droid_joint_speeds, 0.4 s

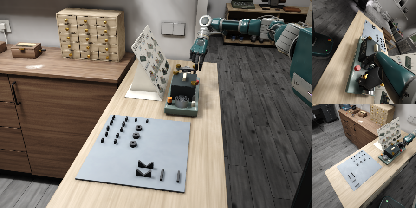R joints 113 109 -114 72 120 -89 -97, 270 -601 127, 2 -1 -100, 49 87 0, 33, tips 15 22 124, 24 70 125, 6 70 125, -10 40 66, -22 39 59. Torso joints 773. Base. Camera 672 782 695, -11 -87 -49, -99 12 2

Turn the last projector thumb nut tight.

[0.03, -0.35, -0.24, -0.61, 0.22, -0.06, -0.31, 0.67, -0.002, -0.002, 0.000, 0.000, 0.000, 0.000, 0.000, 0.000, 0.000, 0.000, 0.000, 0.000, 0.000, 0.000, 0.000, 0.000, -0.001, 0.001, 0.000]
